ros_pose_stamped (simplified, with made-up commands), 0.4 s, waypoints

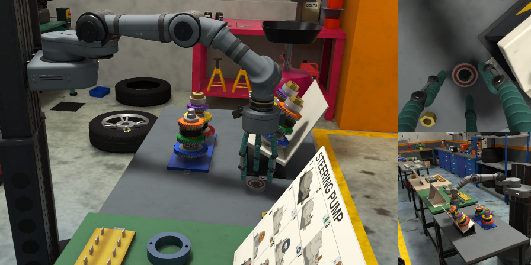R 601 -375 10, 0 0 -100, 29 96 0, 70. Base. Camera 216 -1430 583, 18 91 -38, 98 -19 2
pose: {position: {x: 0.6007, y: -0.3747, z: 0.0097}, orientation: {x: 0.147, y: 0.989, z: -0.002, w: 0.000}}
gripper: {position: 0.0698}
base: {forward: 0.0000, left: 0.0000, turn_left: 0.000}

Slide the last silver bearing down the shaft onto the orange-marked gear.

pose: {position: {x: 0.6016, y: -0.3746, z: -0.0185}, orientation: {x: 0.147, y: 0.989, z: -0.001, w: 0.000}}
base: {forward: 0.0000, left: -0.0002, turn_left: 0.000}
